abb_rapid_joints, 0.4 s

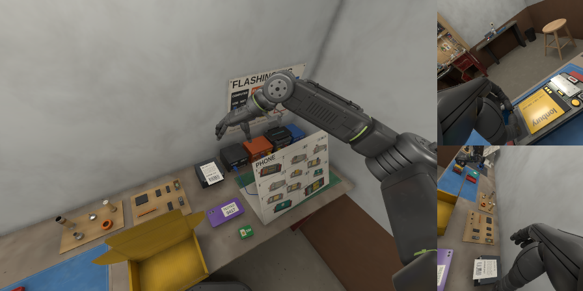R joints 77 38 -67 98 96 -71 -23, 508 -56 1143, 0 0 -100, 17 99 0, 81, tips 13 -10 103, 18 89 104, 3 90 105, -11 90 102, -24 88 86. L joints 42 85 -128 62 -54 54 -14, 5 652 823, -9 12 -99, 90 43 -3, 3, tips 15 -27 90, 16 -49 91, 5 -37 54, -9 -35 48, -18 -35 44. Torso joints 835. Base. Camera 133 1 1505, 69 -1 -72, -2 -100 0
T_ROB_R: MoveAbsJ [76.9,37.7,-67.5,98.2,95.7,-71.2,-23.5], vmax, fine, tool0;
T_ROB_R: g_MoveTo 80.6;
T_ROB_R: Set_thumb [12.5,-10.4,103.3];
T_ROB_R: Set_index [17.7,89.1,104.2];
T_ROB_R: Set_middle [3.3,89.7,105.3];
T_ROB_R: Set_ring [-10.5,90.0,102.2];
T_ROB_R: Set_little [-23.6,87.9,85.7];
T_ROB_L: MoveAbsJ [41.8,85.2,-128.4,62.1,-53.5,53.9,-14.1], vmax, fine, tool0;
T_ROB_L: g_MoveTo 3.5;
T_ROB_L: Set_thumb [14.9,-27.1,90.1];
T_ROB_L: Set_index [15.6,-49.1,91.3];
T_ROB_L: Set_middle [5.4,-37.2,53.8];
T_ROB_L: Set_ring [-8.8,-35.4,48.0];
T_ROB_L: Set_little [-18.2,-34.6,43.9];
Set_torso [834.6];
Set_base [0.0,0.0,0.0];

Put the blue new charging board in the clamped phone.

T_ROB_R: MoveAbsJ [76.8,37.8,-67.5,98.3,95.6,-71.2,-23.5], vmax, fine, tool0;
T_ROB_R: Set_thumb [12.5,-10.3,103.3];
T_ROB_R: Set_index [17.8,89.0,104.3];
T_ROB_R: Set_middle [3.3,89.6,105.3];
T_ROB_R: Set_ring [-10.6,89.9,102.2];
T_ROB_R: Set_little [-23.7,87.8,85.8];
T_ROB_L: MoveAbsJ [30.9,80.5,-121.2,56.6,-49.1,52.3,-16.4], vmax, fine, tool0;
T_ROB_L: g_MoveTo 0.4;
T_ROB_L: Set_thumb [15.3,-30.7,88.4];
T_ROB_L: Set_index [16.1,-46.1,89.6];
T_ROB_L: Set_middle [5.3,-37.2,53.8];
T_ROB_L: Set_ring [-9.0,-35.5,47.9];
T_ROB_L: Set_little [-17.9,-34.6,43.8];
